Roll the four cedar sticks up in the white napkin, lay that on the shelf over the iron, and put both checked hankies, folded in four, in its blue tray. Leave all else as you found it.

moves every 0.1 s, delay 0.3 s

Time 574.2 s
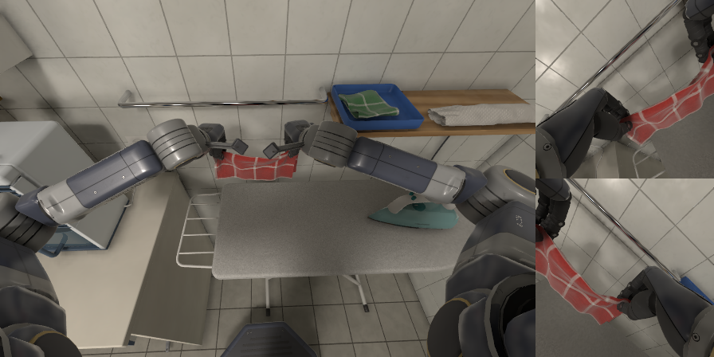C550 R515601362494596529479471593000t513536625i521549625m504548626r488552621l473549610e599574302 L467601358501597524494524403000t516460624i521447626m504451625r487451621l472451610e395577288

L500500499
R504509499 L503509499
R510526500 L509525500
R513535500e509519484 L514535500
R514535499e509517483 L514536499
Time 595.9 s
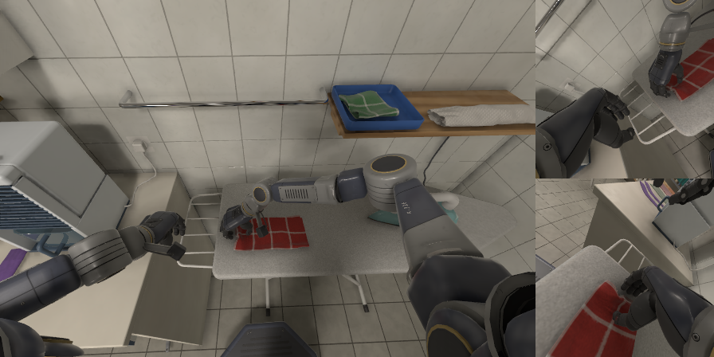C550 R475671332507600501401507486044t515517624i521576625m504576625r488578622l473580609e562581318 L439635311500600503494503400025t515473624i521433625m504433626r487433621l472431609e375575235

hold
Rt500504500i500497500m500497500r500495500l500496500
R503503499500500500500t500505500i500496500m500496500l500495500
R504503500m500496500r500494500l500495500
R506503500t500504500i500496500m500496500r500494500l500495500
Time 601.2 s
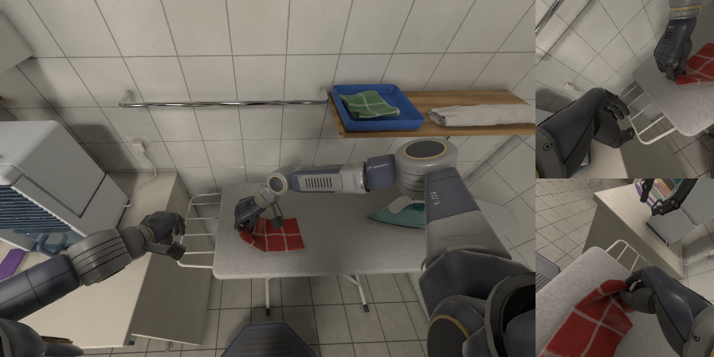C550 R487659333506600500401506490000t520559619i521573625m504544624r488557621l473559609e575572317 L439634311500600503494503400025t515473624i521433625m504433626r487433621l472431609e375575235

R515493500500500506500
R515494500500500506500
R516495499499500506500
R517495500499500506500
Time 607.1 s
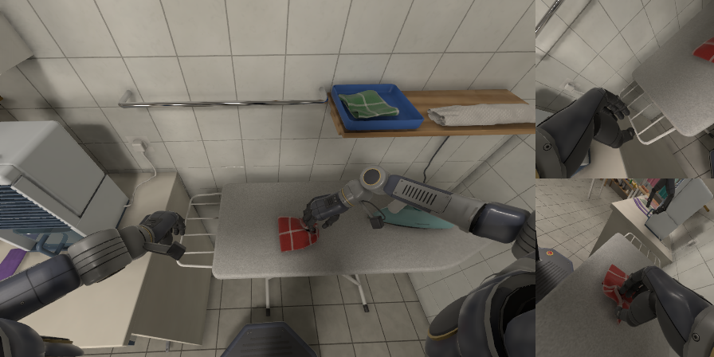C550 R541655332496600499401496490026t515526624i522567625m504567625r488568621l473570609e615577284 L439634311500600503494503400025t515473624i521433625m504433626r487433621l472431609e374575235

hold
hold
hold
R489500497501501499500t500503500i499499500m500497500r500497500l500497500e497496507
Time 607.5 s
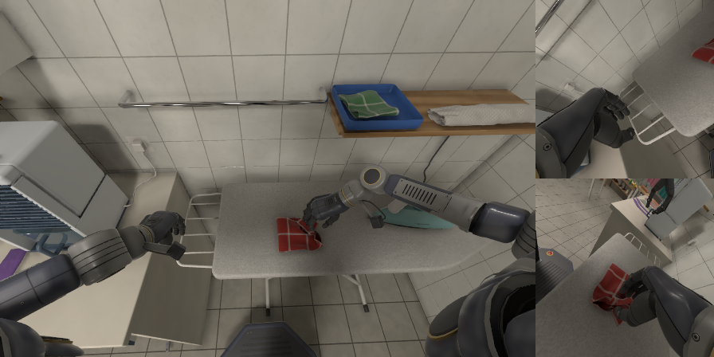C550 R541655332496600499401496490026t515526624i522567625m504568625r488568621l473570609e614577284 L439634311500600503494503400025t515473624i521433625m504433626r487433621l472431609e374575235

R479502496501502499500t500510500i499490500m500490500r500490500l500490500e494496512
R477504496500503499500t500504499i499500500m500499500r500495500l500495500
R479505497500503499500t500502500i500499500m500498500l500498500
R482506497500503500500t500503500i500496500m500496500r500497500l500497500
R485507497500503500500t500502500i500497500m500495500
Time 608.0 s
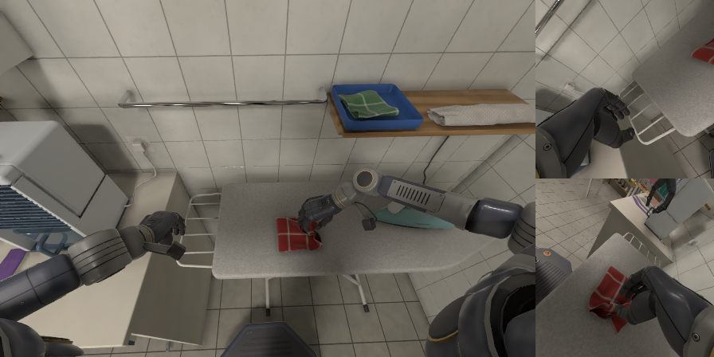C550 R535656331497600500400497492015t515532624i521562625m504562625r488562622l473564609e613576286 L439634311500600503494503400025t515473624i521433625m504433626r487433621l472431609e374575235

R488510498500502499500t500504500i500496500m500496500
R490513498501501499500i500499500m500500499e491505509
R493515498501501499500t501506498i500497499m500499499e492505507
R495514499500501499500t500500499i501500500m499500500
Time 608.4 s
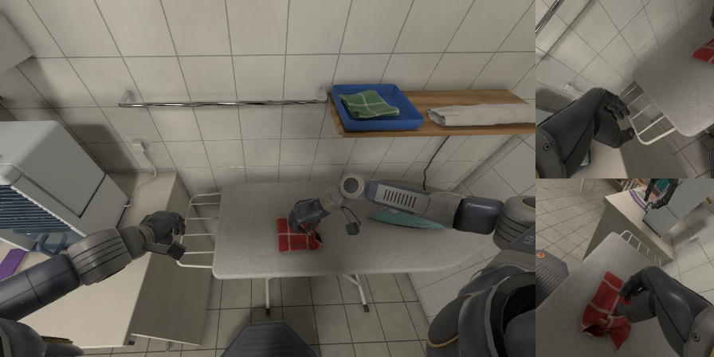C550 R528659331498600499400498497010t515534624i521560625m504559625r488559622l473561609e610578290 L439634311500600503494503400025t515473624i521433625m504433626r487433621l472431609e374575235

R498512499t500503499i500499500m500499500
R500509499t500503499i500498500m500498500
R500507499r500497500l500498500
R500505499r500496500l500496500
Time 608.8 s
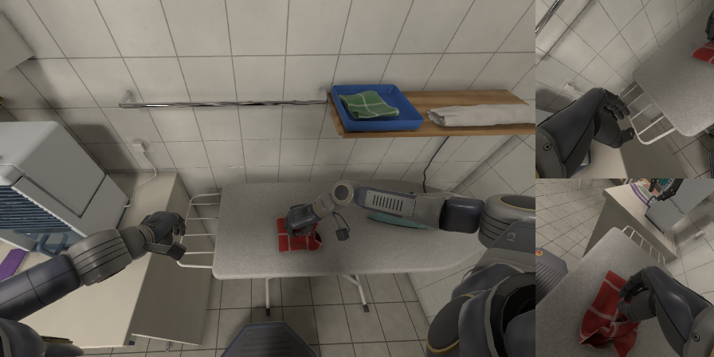C550 R525666330500600500400500498005t515538623i521559625m504558625r488558622l473560609e607580293 L439635311500600503494503400025t515473624i521433625m504433626r487433621l472431609e374575235

R500504499r500496500
Rt500501500
R501501499l500499500
R501500499
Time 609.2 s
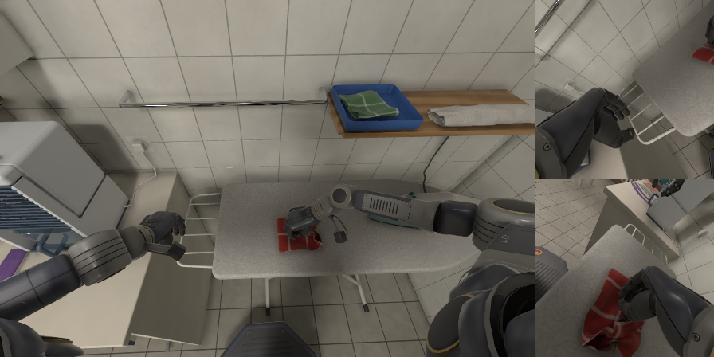C550 R525669330500600500400500498000t516541622i521556625m504556624r488555622l473557609e606583293 L439634311500600503494503400025t515473624i521433625m504433626r487433621l472431609e374575235

Rl500499500
Rt500501500i500499500
Rr500499500
R497499500m500499500
R493499500500499500500l500499500
R492500499500498500500
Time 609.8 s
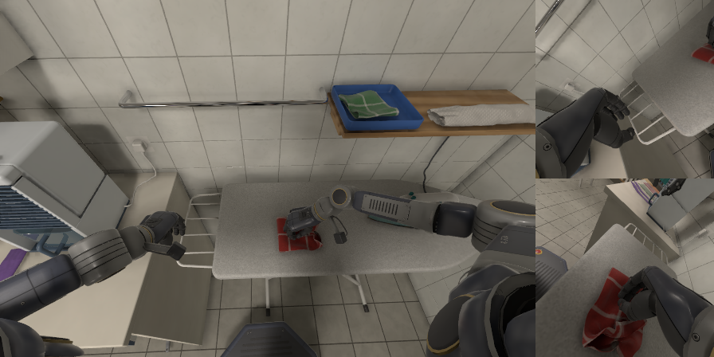C550 R525670330500600500400500498000t516542622i521556625m504556624r488554622l473555609e606584293 L439634311500600503494503400025t515473624i521433625m504433626r487433621l472431609e374575235

R492500499500498500500t499494502i500502501m500502501r500505500l500505500
R492499499501498500500l500505500
R493499499501498500500e494498508
R493500499500498500500
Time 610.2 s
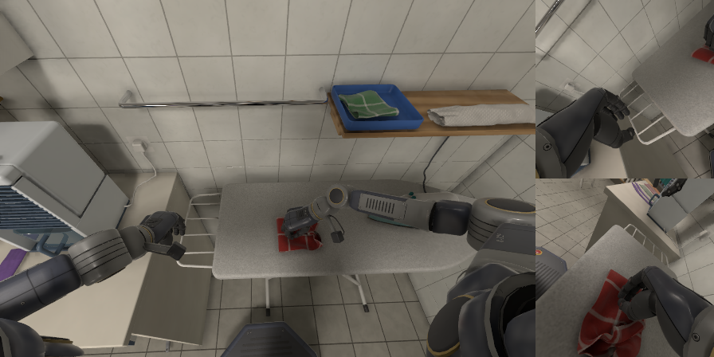C550 R522670330500600499400500497000t516543622i521556625m504555624r488553622l473555609e604584294 L439634311500600503494503400025t515473624i521433625m504433626r487433621l472431609e374575235

R493500500500498500500
R492499499
R493499499500499500500
R496499499500499500500
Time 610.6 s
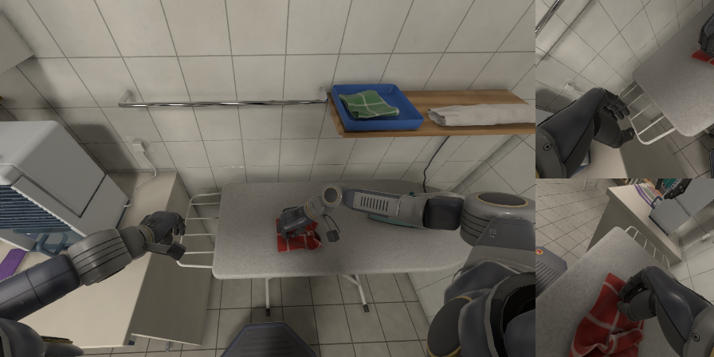C550 R519670331500600500400500494005t515537624i521557626m504557625r488558622l473559609e602583297 L439634311500600503494503400025t515473624i521433625m504433626r487433621l472431609e374575235

R499500499
hold
hold
hold
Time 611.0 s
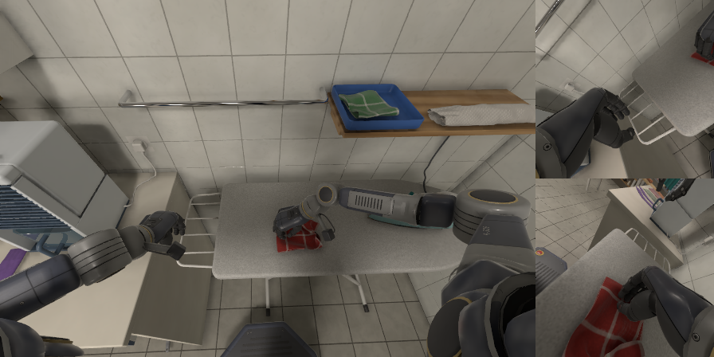C550 R516670330500600500400500492005t515537624i521557626m504557625r488558622l473560609e600584299 L439634311500600503494503400025t515473624i521433625m504433626r487433621l472431609e374575235

R501495499
R502492498500501500500
R504493498
R505495498500501500500
R510497499500502500500
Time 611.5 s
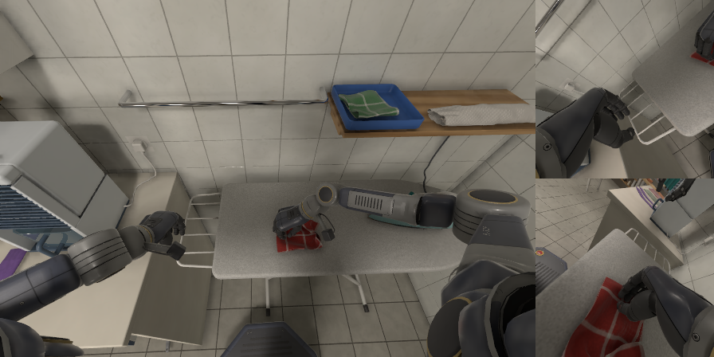C550 R516669330500600500400500492005t515537624i521557626m504557625r488558622l473560609e600583299 L439634311500600503494503400025t515473624i521433625m504433626r487433621l472431609e374575235

R514499498500503500500
R514500498500503500500e509497492
R512501498500503500500e507497494
R507501499500502500500
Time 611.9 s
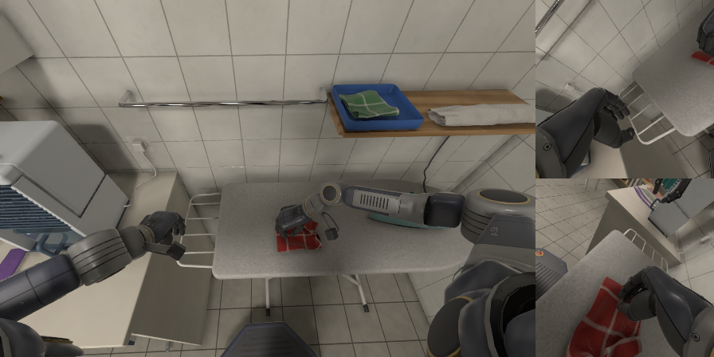C550 R519667330500600500400500494005t515537624i521557626m504557625r488558622l473560609e603582297 L439634311500600503494503400025t515473624i521433625m504433626r487433621l472431609e374575235

R502502499
R500504499
R500506499
R500506499
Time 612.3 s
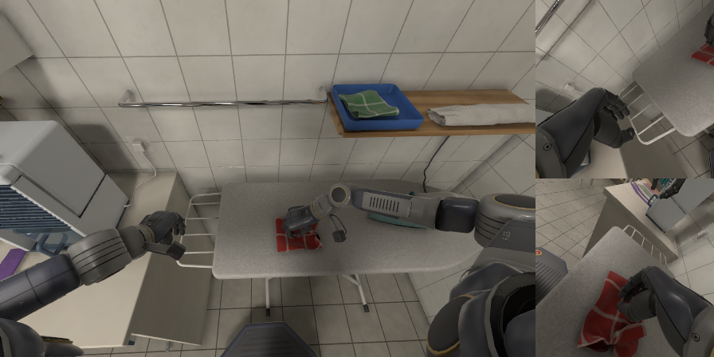C550 R523667330500600500400500498005t515537624i521557626m504557625r488558622l473560609e606581294 L439634311500600503494503400025t515473624i521433625m504433626r487433621l472431609e374575235

R500506499
R500504499
hold
hold
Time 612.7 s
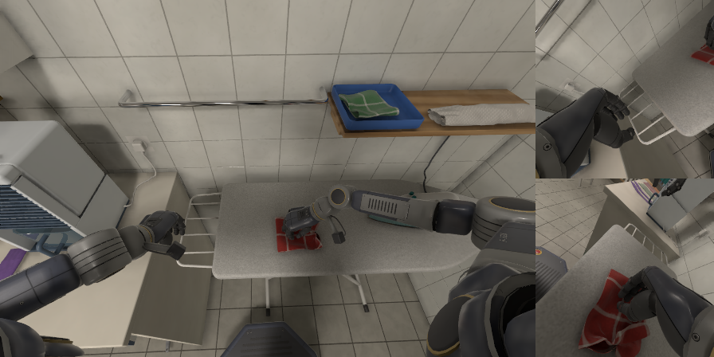C550 R524670330500600500400500498005t515537624i521557626m504557625r488558622l473560609e605583294 L439634311500600503494503400025t515473624i521433625m504433626r487433621l472431609e374574235

hold
R498500499
R495500499500499500500t501499501
R493500499
R494500500500499500500t501500500
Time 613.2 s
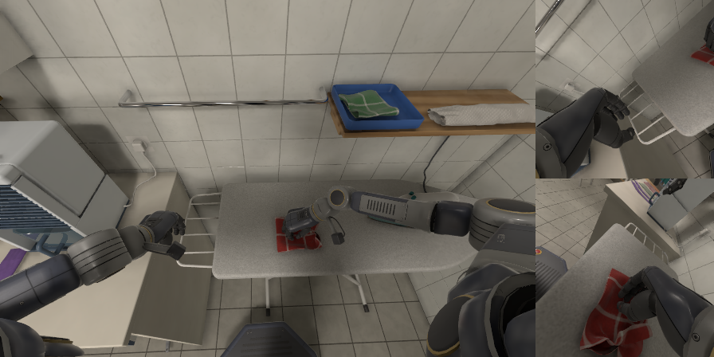C550 R523671330500600500400500498006t514537624i521557626m504557625r488558622l473560609e605584294 L439634311500600503494503400025t515473624i521433625m504433626r487433621l472431609e374575235

R494501500500498500500
R493501499
R493500499500499501500t500502499
R494500499500499501500
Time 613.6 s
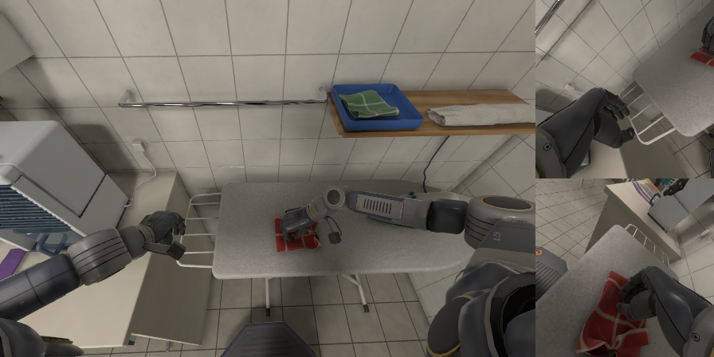C550 R521670330500600500400500497008t515535625i521557626m504557625r488558622l473560609e603584295 L439634311500600503494503400025t515473624i521433625m504433626r487433621l472431609e374575235

R494500499501498500500
R494500499t500501500e494499506
Re496498505
hold
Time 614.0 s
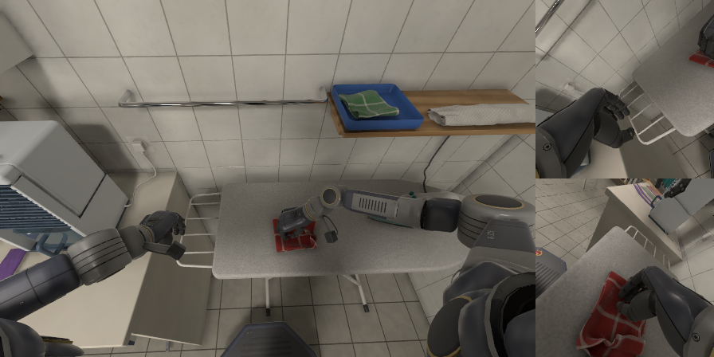C550 R518671330499600499400499495006t515536624i521557626m504557625r488558622l473560609e601585297 L439634311500600503494503400025t515473624i521433625m504433626r487433621l472431609e374575235

R500500499
hold
hold
R497500500500499500500t499501500
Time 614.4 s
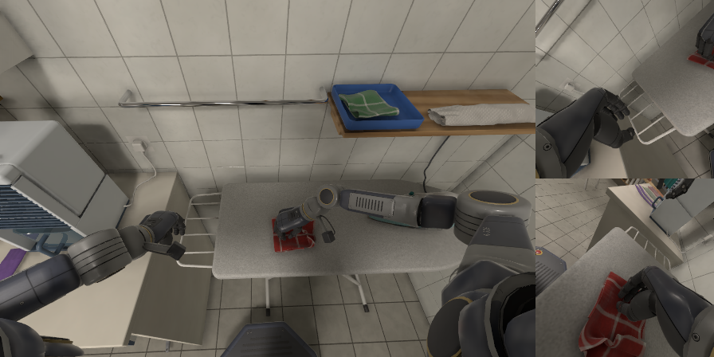C550 R517671330500600500400500493006t516537624i521557625m504557625r488558622l473560609e600584298 L439634311500600503494503400025t515473624i521433625m504433626r487433621l472431609e374575235

R494500500
R494500499500498500500t499500500
R494500499i501501500
R494500499500499500500
R494500499500498500500
